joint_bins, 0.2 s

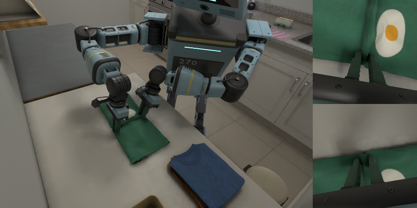R joints 125 59 -105 108 -99 79 98, 508 -333 17, 9 -10 -99, -74 -67 0, 17. L joints 106 -17 -89 81 -121 79 -129, 414 -240 19, 25 -28 -93, -74 -67 0, 16. Torso joints 366. Base. Camera 1040 -120 626, -76 -7 -65, -14 99 6

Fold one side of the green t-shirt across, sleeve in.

128 128 128 129 127 127 129 33 128 128 128 129 127 128 129 31 128 128 128 128
